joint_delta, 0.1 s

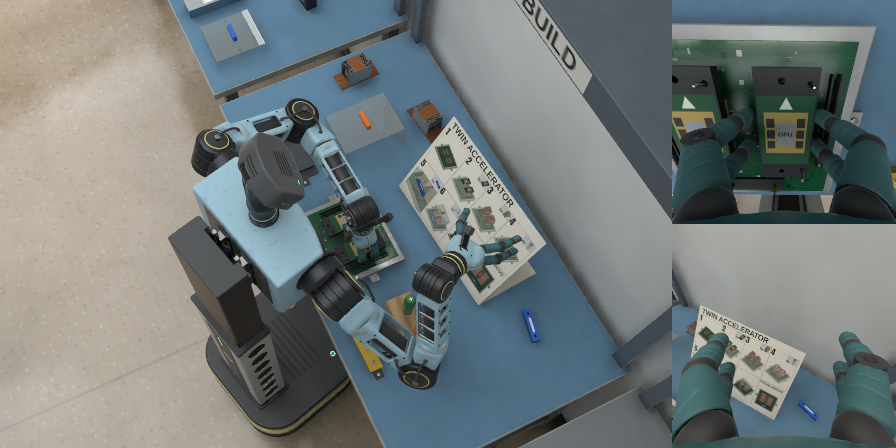R joints 17 47 43 144 -112 99 -86, 414 -352 1291, 92 11 -37, 20 -96 21, 112, tips 19 -66 131, 19 66 131, -19 66 131, -19 -66 131. L joints 67 5 -97 104 -114 88 -3, 289 -72 891, -1 0 -100, -25 -97 0, 60, tips 19 38 130, 19 -38 131, -19 -38 131, -19 37 131. Torso joints 755. Base. Camera -291 -677 2907, 26 32 -91, 77 -64 -1

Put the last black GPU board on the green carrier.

R499499501499500500498500 L501496500497501501500509t500508501i500496500m500496500r500509500 B500500500
